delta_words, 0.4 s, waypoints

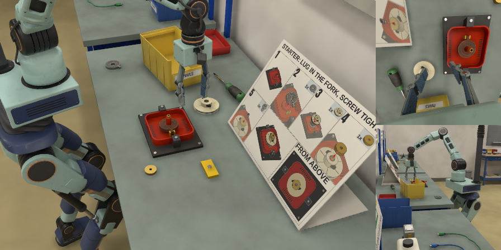R 17 645 941, 1 100 0, -85 1 -52, 70. Base. Camera 729, 0 63 78, 100 0 0

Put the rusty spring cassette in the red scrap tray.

R left 73 up 13 near 77 tipaway 0 B500500500
